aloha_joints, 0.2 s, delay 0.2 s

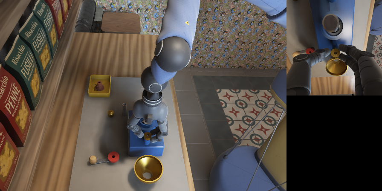R joints 118 22 -122 95 -67 23 6, 816 -93 135, 0 1 -100, -90 43 0, 23, tips 0 -23 175, 15 21 176, -15 24 178. Torso joints 590. Camera 1049 344 843, -29 -63 -72, -93 36 7
[2.054, 0.385, -2.125, 1.665, -1.167, 0.404, 0.110, 0.15, 0.000, -0.023, 0.175, 0.015, 0.021, 0.176, -0.015, 0.024, 0.178, 0.590]

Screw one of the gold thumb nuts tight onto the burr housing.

[2.114, 0.344, -2.228, 1.676, -1.067, 0.453, -0.665, 0.11, 0.000, -0.021, 0.176, 0.015, 0.020, 0.178, -0.015, 0.019, 0.178, 0.590]
